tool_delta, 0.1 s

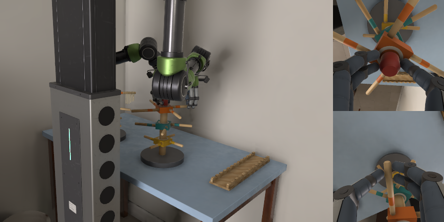R 120 336 1376, 0 100 0, 33 0 -94, 13, tips 0 -15 145, 12 14 146, -12 15 146. L 0 309 1316, 9 99 -10, 70 1 71, 33, tips 0 28 145, 12 -22 146, -12 -22 146. Base. Camera 582, 1 26 97, 100 -4 0

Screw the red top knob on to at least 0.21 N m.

R500500500500500500501t500500500i500500500m500500500 L498501499491500440492t500497500i500505500m500505500 B500500500
